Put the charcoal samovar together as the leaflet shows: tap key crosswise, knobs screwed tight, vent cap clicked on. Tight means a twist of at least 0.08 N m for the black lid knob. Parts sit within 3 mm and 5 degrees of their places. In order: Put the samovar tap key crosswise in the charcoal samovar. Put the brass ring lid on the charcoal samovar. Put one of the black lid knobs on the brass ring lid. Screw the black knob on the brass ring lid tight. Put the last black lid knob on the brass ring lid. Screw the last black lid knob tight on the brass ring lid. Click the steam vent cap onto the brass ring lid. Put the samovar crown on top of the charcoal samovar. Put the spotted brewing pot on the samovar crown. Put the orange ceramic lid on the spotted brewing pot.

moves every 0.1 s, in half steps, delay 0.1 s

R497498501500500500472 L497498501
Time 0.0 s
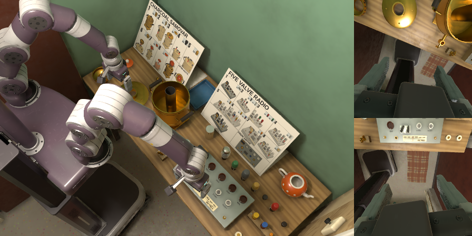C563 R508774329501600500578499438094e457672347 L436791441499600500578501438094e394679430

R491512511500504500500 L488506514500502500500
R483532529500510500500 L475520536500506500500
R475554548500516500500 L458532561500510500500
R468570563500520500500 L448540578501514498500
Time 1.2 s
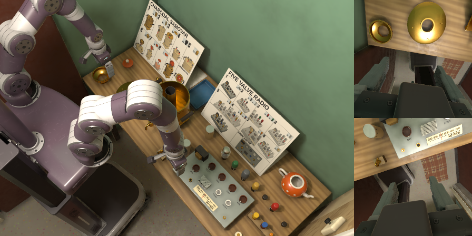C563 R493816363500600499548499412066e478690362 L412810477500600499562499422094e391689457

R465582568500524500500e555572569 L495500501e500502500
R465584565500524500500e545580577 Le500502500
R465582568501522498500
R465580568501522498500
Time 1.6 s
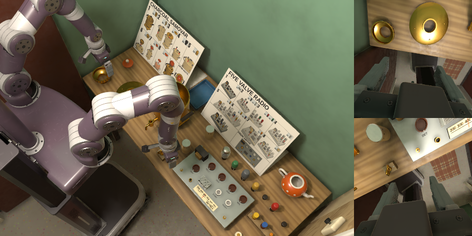C563 R486833378500600499533499405066e487706378 L412811477500600500562500422094e391690457

R466580566501522498500
R468578563503522499500
R473564554503518499500
R480546539503512499500
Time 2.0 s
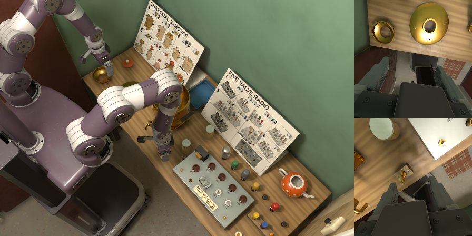C563 R479849391500600499518499402066e486723395 L412811477500600500562500422094e391690457

R489526524503508499500
R495510509
hold
hold
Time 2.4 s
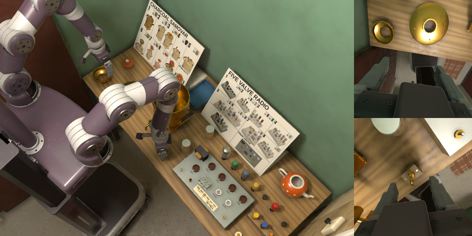C563 R478853394500600500514500401066e485727398 L412811477500600500562500422094e391689457

hold
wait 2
R497498501 L497498498
hold
hold
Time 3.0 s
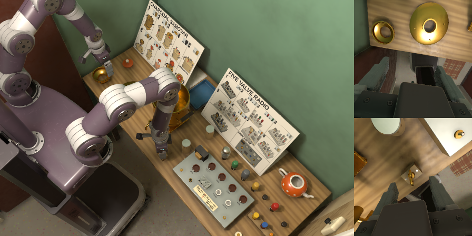C563 R478853394500600500515500401066e485727398 L412811477500600500562500422094e391689457

R498498499500500500472
R497500501
R496504502
R496508502
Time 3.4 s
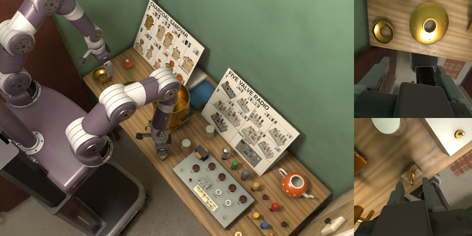C563 R478853394500600500515500401038e485727398 L412811477500600500562500422094e391689457

R496510502500502500500
R496510502
R496510502
R497510501
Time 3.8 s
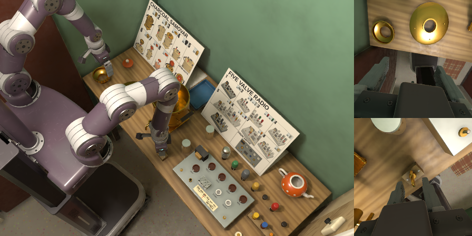C563 R478856395500600500514500401038e485730399 L412811477500600500562500422094e391689457

R498510499
R498510499
R498508499
R498508499
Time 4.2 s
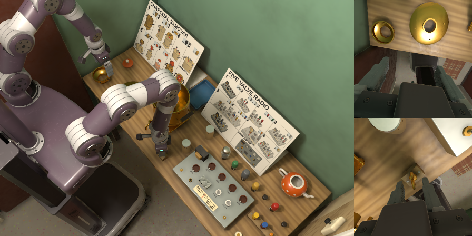C563 R478858395500600500514500401038e485732400 L412811477500600500562500422094e391689457

R498510499
R498512499
R498510499
R498508499
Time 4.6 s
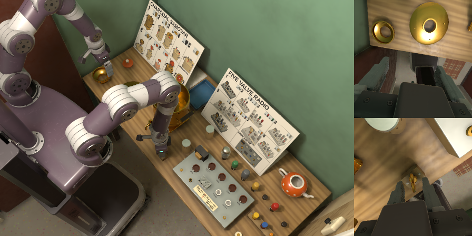C563 R478861395500600500514500401038e485735400 L412811477500600500562500422094e391689457

R498506499
hold
hold
hold
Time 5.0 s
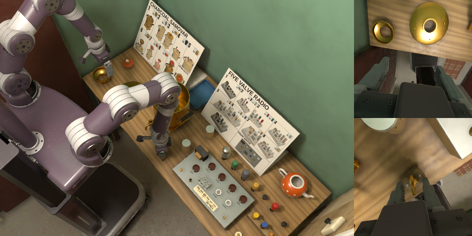C563 R478862395500600500514500401038e485736400 L412811477500600500562500422094e391689457

R498498499501500498462
hold
hold
hold
R497486501
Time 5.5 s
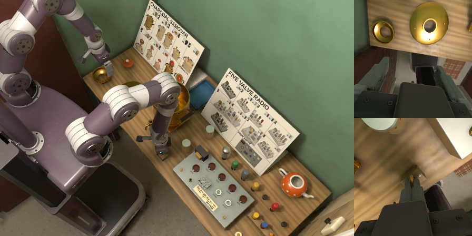C563 R478862395500600500514500401005e485736400 L412811477500600500562500422094e391689457

R497460501
R495432504500508500500
R489410519500528500500
R481400533499546502500
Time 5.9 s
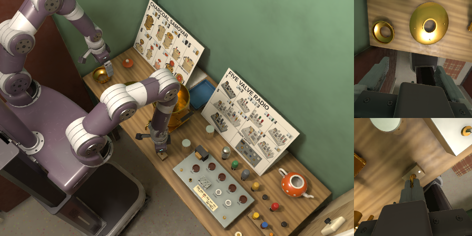C563 R477852396501600500509500400005e482723400 L412811477500600500562500422094e391689457

R476398542497558501500
R471404550500566500500 L497498501
R466418559500570500500
R463438564499572502500
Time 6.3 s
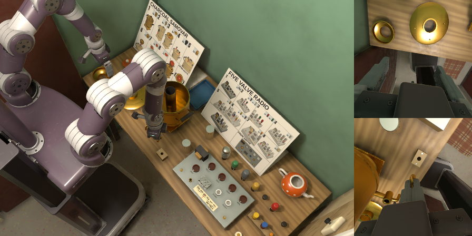C563 R472832405501600500467500406005e469703405 L412811477500600500562500422094e391689457

R461464572500570500500
R462488573500562500500
R471502562500546500500
R482504543500530500500
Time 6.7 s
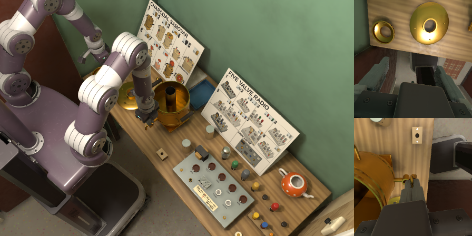C563 R463826419500600499428500431005e459700415 L412810477500600500562500422094e391689457

R491500523
R496498507502504501500
R498498499
hold
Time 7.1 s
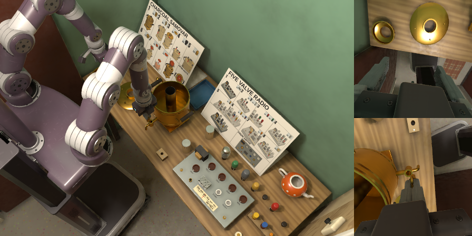C563 R462827424500600500422500438005e458700416 L412811477500600500562500422094e391689457

hold
hold
R500500500
R502504501
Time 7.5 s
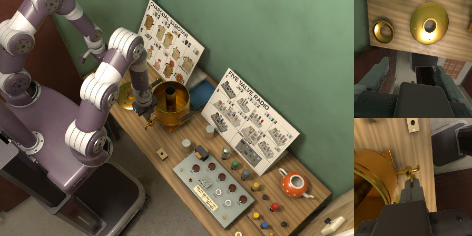C563 R462827424500600500422500438005e458700416 L412811477500600500562500422094e391689457

R503506502
R503508502
R505508503501502498500
R505506503
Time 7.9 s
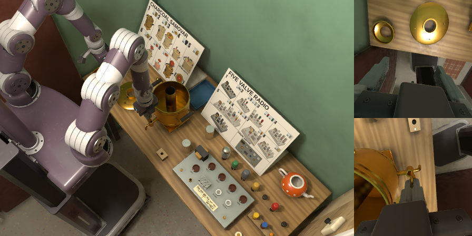C563 R463828425500600500422500438005e459702417 L412810477500600500562500422094e391689457

R505506503
R502508504
R502508501
R500510500
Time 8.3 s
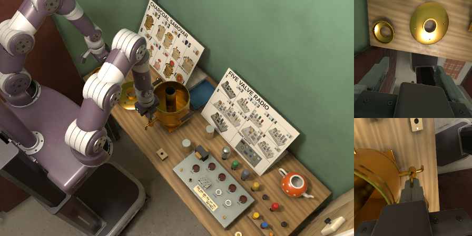C563 R464830426500600500421500438005e460704418 L412811477500600500562500422094e391689457

R498510499
R497510498
R498508499
R499510497
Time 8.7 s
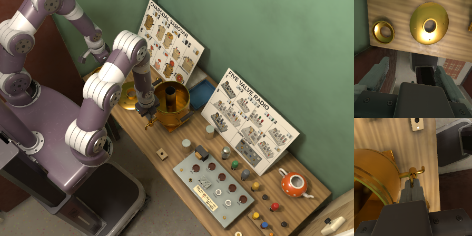C563 R464832426501600500421501438005e460706418 L412810477500600500562500422094e391689457

R498512499
R498510499
R498510499
R498510499
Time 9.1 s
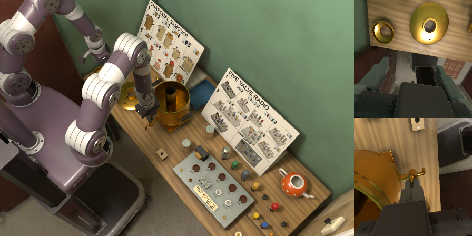C563 R464835426501600500421500438005e460709418 L412811477500600500562500422094e391689457

R498508499
R498508499
R498510499
R498510499
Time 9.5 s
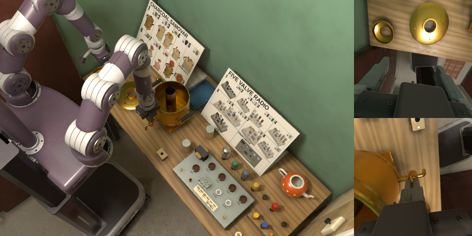C563 R464838426500600500421500438005e460711418 L412810477500600500562500422094e391689457

R498498499
hold
hold
hold
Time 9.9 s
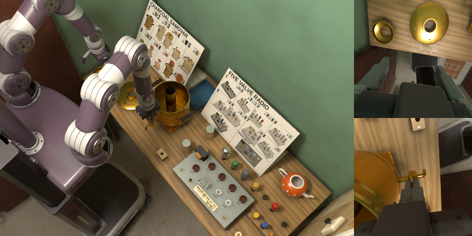C563 R464838426500600500421500438005e460711418 L412811477500600500562500422094e391689457

hold
hold
R498498499500500500515
R498498499500500500513
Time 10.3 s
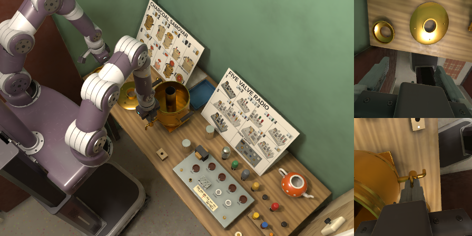C563 R464838426501600500421501438005e460711418 L412810477500600500562500422094e391689457

hold
R498500499
R498496499 L498496496
R498474499 L483484481500496500500
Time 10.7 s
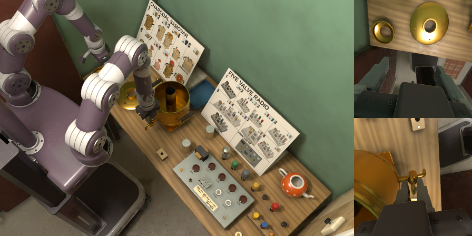C563 R464838426500600500421500438018e460711418 L412810477500600500562500422094e390689457

R498450499500498500500 L470472464500490500500
R498450496500490500500 L467470458500488500500
R494464494500482500500 L471474462500490500500
R492476493499478502500 L474476469500492500500
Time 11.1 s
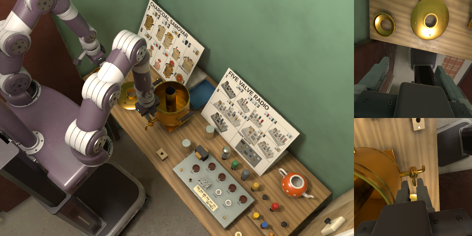C563 R464829426501600501424501435018e459702417 L407806471500600500567500426094e386683452

R493478496499476502500 L476476470499492502500
R495476497500474500500 L474476469499492502500
R493472496500460500500 L465468457500488500500
R489472491498444499500 L452458442498484499500
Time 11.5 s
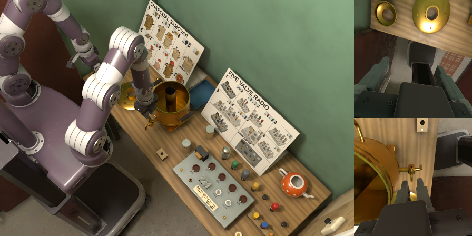C563 R463824425500600501438501422018e458697415 L401801464500600500572500430094e380677445

R485472489498434499500 L454458443498486499500
R487472490498432499500 L465468457499488502500
R489472491500432500500 L481484477
R490472494500432500500 L493494492
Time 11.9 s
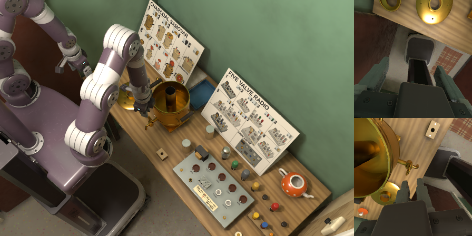C563 R461818423501600500481500402018e455692413 L393793454500600500578500438094e373671437

R490472494499432502500
R488472493499432502500
R487472490500432500500
R487470490500432500500
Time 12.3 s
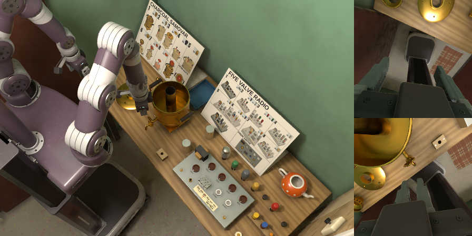C563 R459813422500600500530500405018e451687409 L393793454500600500578500438094e373671437

R489472491499434502500
R490474494499438502500
R491480492500450500500
R494484494500464500500
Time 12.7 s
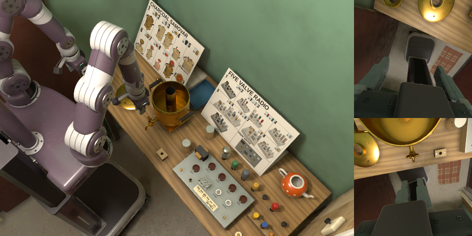C563 R457807421500600500570500428018e448682406 L393793454500600500578500438094e373671437

R496492495500480500500
R497496498
hold
Re499502490
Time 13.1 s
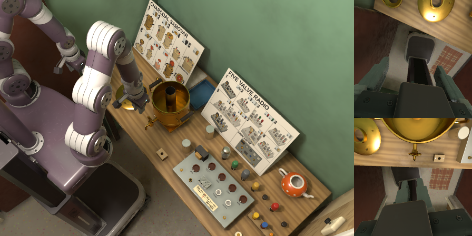C563 R456806421500600500578500438018e448681405 L393793454500600500578500438094e373671437

hold
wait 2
B502496498
B506487493
B511475487
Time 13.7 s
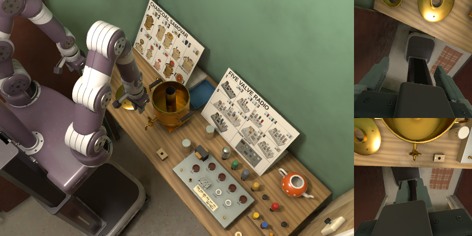C563 R457806420501600500578499437018e450681404 L394793454500600500578500437094e375671437

B516464482
B520454477
B523447474
L503500499500500500500 B525442471
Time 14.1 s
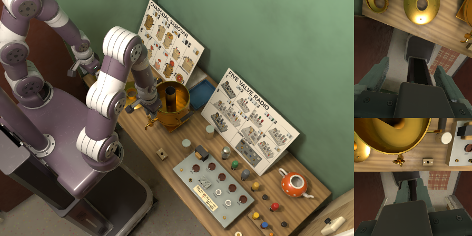C563 R476806411501600500574500433018e471681394 L416793448500600500574500433094e398671431

B526439469
B526438469
B525440470
B523444472
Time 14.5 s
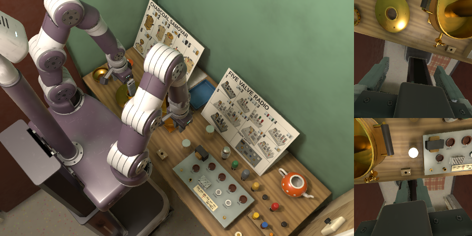C563 R505806394500600500568500427018e498681378 L448793437500600500568500427094e429671422

B521451475
R494498500500500500500 B518460480
B513470485
R492496504 B508481490
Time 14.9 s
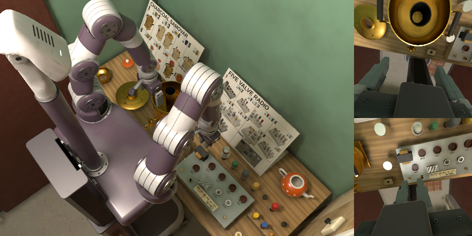C563 R527806379500600500563501422018e516681365 L473793425500600500563500422094e450671413

hold
hold
hold
hold
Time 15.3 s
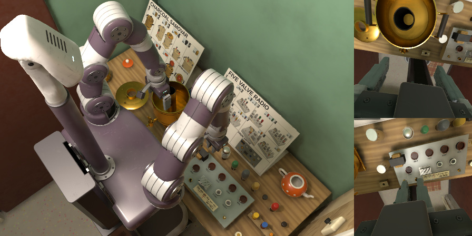C563 R530805377500600500562500422018e518681363 L476793424500600500562500422094e452671412

hold
hold
hold
hold
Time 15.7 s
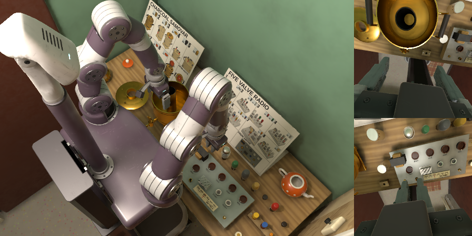C563 R530806377500600500562500422018e518681363 L477793424500600500562500422094e452671412

hold
L481498521500494500500
Re502500501 L464496543500488500500e468504515
L445496565500484500500e458502523
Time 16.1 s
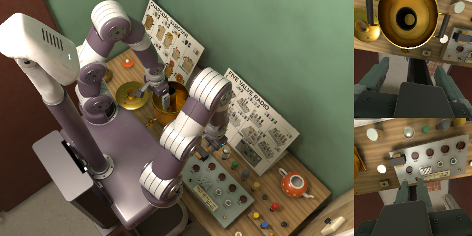C563 R530806377500600500562500422018e518681363 L474793427500600499564500423094e450671414

L432500578502482501500e463502533
L429508583502478501500e474506544
L431516583501476502500e479514554
L431526581501476502500e483522564
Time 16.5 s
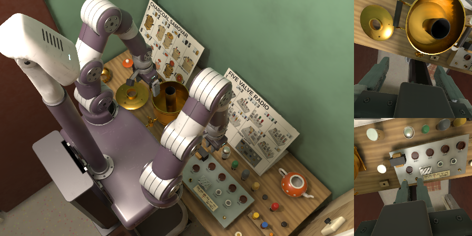C563 R530806377500600500562500422018e518681363 L461794443501600499574498433094e443673423

L432538580503478503500e484530573
Re500500500 L435548574503478503500e483540576
L439558569503478503500
L445566565503478503500
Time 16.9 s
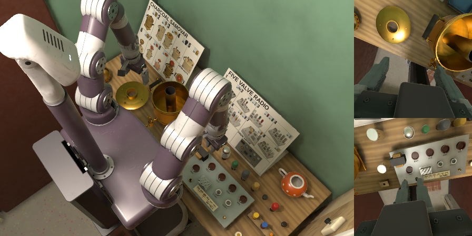C563 R530806377500600500562500422018e518681363 L449803459501600499584499446094e439681439

L448574560504478501500
L453582552502478501500
L457588545502476501500
L466594538504476501500
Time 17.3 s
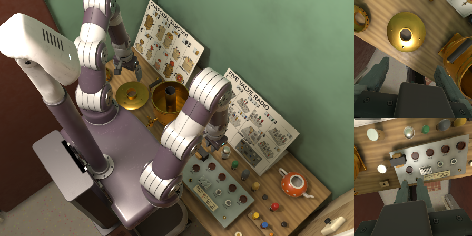C563 R530806377500600500562500422018e518681363 L439819471501600499591499460094e435696456

L472598529504478501500
L480600519502478501500
Re502500501 L486602512502478501500e493602529
Re504500501 L493600504502478501500e497602510
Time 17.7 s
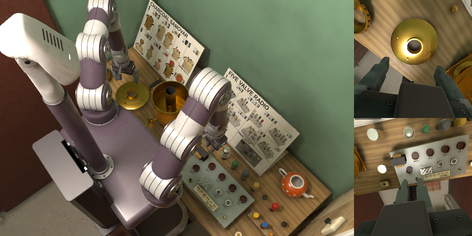C563 R530806377500600500562500422018e518681363 L434840477500600499597499475094e432716466

Re503500503 L496594499502480501500e499596498
Re501498502 L499572498502486501500e500576494
Re499500502 L499548498502490501500e500552492
L501524496
